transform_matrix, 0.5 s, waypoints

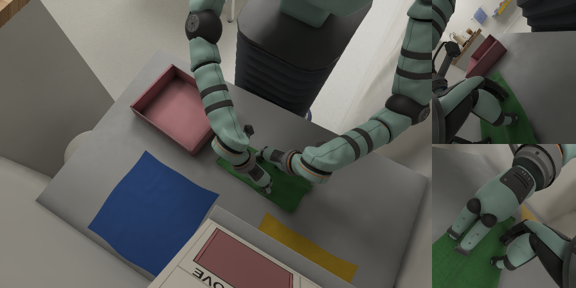R 466 156 813, 0 0 -100, 12 99 0, 34, tips 12 16 105, 18 63 106, 4 63 105. L 395 154 814, 0 0 -100, -6 100 0, 34, tips 13 -16 105, 18 -62 105, 3 -63 105. Base. Camera 674 181 1598, -28 -23 -93, -57 82 -3
right matrix: -0.993 0.118 0.000 0.466 0.118 0.993 0.003 0.156 0.001 0.003 -1.000 0.813; gripper: 0.034; thumb: 0.012 0.016 0.105; index: 0.018 0.063 0.106; middle: 0.004 0.063 0.105
left matrix: -0.998 -0.060 0.001 0.395 -0.060 0.998 0.000 0.154 -0.001 0.000 -1.000 0.814; gripper: 0.034; thumb: 0.013 -0.016 0.105; index: 0.018 -0.062 0.105; middle: 0.003 -0.063 0.105
base: 0.000 0.000 0.000

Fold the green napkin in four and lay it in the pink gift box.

right matrix: -0.993 0.120 -0.003 0.466 0.120 0.993 -0.001 0.156 0.002 -0.001 -1.000 0.811; gripper: 0.017; thumb: 0.014 0.029 0.102; index: 0.017 0.053 0.104; middle: 0.004 0.059 0.104
left matrix: -0.998 -0.060 0.000 0.395 -0.060 0.998 0.001 0.154 0.000 0.001 -1.000 0.811; gripper: 0.018; thumb: 0.014 -0.029 0.102; index: 0.017 -0.054 0.104; middle: 0.003 -0.059 0.104
